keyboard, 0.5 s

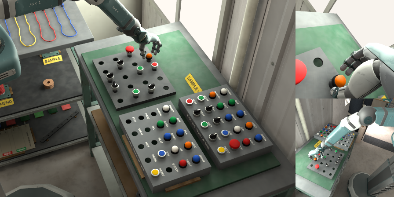R 32 1209 1432, 0 100 0, 76 0 65, 40, tips 15 19 124, 21 74 125, 4 74 125. Camera 1276, 2 72 69, 100 -2 0

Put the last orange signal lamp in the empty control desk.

> f3 w1 x8 thumb 0 5 0 index 0 -4 0 middle 0 -6 0
